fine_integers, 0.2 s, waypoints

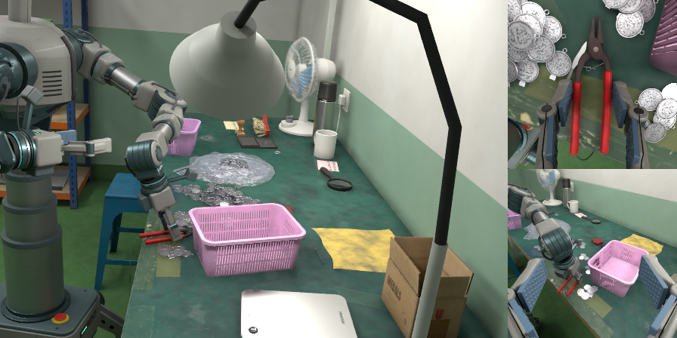R 350 -389 321, 53 85 -7, 85 -52 10, 96. L 442 -127 17, 28 19 -94, 57 -82 0, 44. Camera 743 -1321 643, -9 94 -34, 99 12 8
35012,-38890,32083,-16469,-10266,-16263,9600,44213,-12675,1732,-28617,-8913,-5004,4397

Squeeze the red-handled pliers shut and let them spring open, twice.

34989,-38841,32102,-16471,-10282,-16271,9600,44223,-12629,1694,-28607,-8777,-4984,4233
